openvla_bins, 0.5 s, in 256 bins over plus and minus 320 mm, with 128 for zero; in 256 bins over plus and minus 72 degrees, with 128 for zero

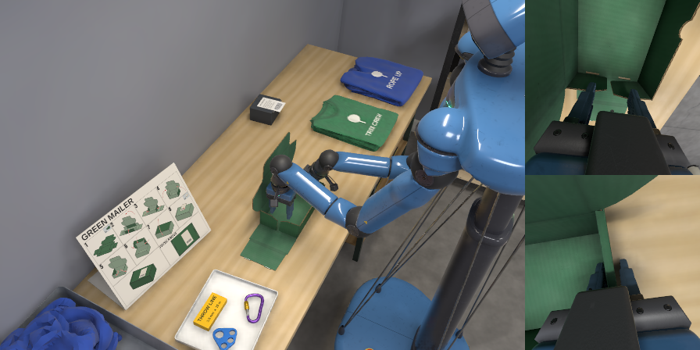R 163 45 2004, -36 44 82, 46 -68 57, 26. L 68 133 1802, 3 73 68, 89 30 -36, 56. Base. Camera 2230, 1 -72 -70

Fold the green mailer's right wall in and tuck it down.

128 128 128 128 128 128 70 125 135 130 130 126 130 185 128 128 128
